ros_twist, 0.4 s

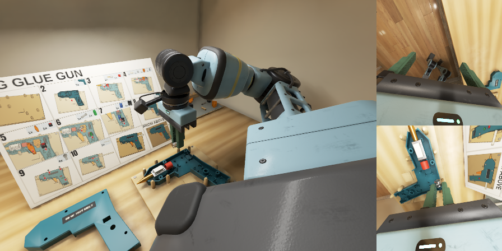R 347 -409 77, 0 -2 -100, 84 -55 1, 15. L 455 252 167, 0 0 -100, 41 -91 0, 110. Base. Head -70 34. Camera 197 -84 369, 28 -78 -55, -94 -34 0

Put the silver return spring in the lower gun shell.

right_twist: {linear: {x: -0.010, y: 0.063, z: -0.038}, angular: {x: 0.01, y: 0.00, z: 0.05}}
right_gripper: {position: 0.010}
left_twist: {linear: {x: 0.000, y: 0.000, z: 0.000}, angular: {x: 0.00, y: 0.00, z: 0.00}}
left_gripper: {position: 0.110}
cmd_vel: {linear: {x: 0.000, y: 0.000}, angular: {z: 0.000}}
head: {pan: 0.00, tilt: 0.00}
